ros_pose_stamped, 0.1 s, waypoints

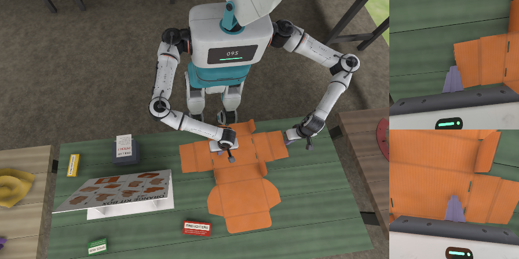R 471 -58 15, 0 -1 -100, 2 -100 1, 0. L 460 315 31, 0 1 -100, 4 -100 -1, 0. Base. Camera 713 -232 1053, -35 5 -94, 12 99 1
right_pose: {position: {x: 0.4715, y: -0.0575, z: 0.0150}, orientation: {x: 1.000, y: 0.012, z: 0.000, w: 0.004}}
right_gripper: {position: 0.0000}
left_pose: {position: {x: 0.4601, y: 0.3146, z: 0.0306}, orientation: {x: -1.000, y: -0.020, z: -0.002, w: 0.005}}
left_gripper: {position: 0.0000}
base: {forward: 0.0000, left: 0.0000, turn_left: 0.000}

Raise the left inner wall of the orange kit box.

right_pose: {position: {x: 0.4721, y: -0.0579, z: 0.0068}, orientation: {x: 1.000, y: 0.013, z: 0.001, w: -0.002}}
left_pose: {position: {x: 0.4612, y: 0.2978, z: 0.0526}, orientation: {x: -1.000, y: -0.013, z: -0.001, w: -0.006}}
base: {forward: 0.0000, left: -0.0001, turn_left: -0.001}
